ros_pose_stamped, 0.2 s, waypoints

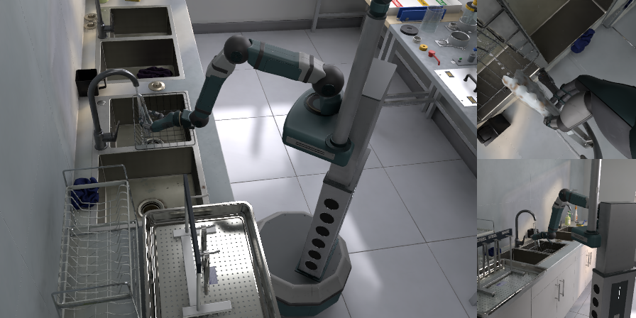R 716 216 137, 96 -27 -6, 25 94 -22, 26, tips 15 26 125, 24 68 125, 6 65 126. Base. Camera -214 1374 1376, 28 -65 -71, -89 -45 7
pose: {position: {x: 0.7161, y: 0.2160, z: 0.1367}, orientation: {x: 0.016, y: 0.729, z: -0.168, w: 0.663}}
gripper: {position: 0.0263}
thumb: {thumb_x: 0.0151, thumb_y: 0.0255, thumb_z: 0.1246}
index: {index_x: 0.0241, index_y: 0.0684, index_z: 0.1254}
middle: {middle_x: 0.0065, middle_y: 0.0652, middle_z: 0.1263}
base: {forward: 0.0000, left: 0.0000, turn_left: 0.000}

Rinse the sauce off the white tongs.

pose: {position: {x: 0.7370, y: 0.2067, z: 0.1413}, orientation: {x: 0.013, y: 0.714, z: -0.188, w: 0.675}}
gripper: {position: 0.0114}
thumb: {thumb_x: 0.0147, thumb_y: 0.0281, thumb_z: 0.1247}
index: {index_x: 0.0242, index_y: 0.0682, index_z: 0.1254}
middle: {middle_x: 0.0064, middle_y: 0.0624, middle_z: 0.1254}
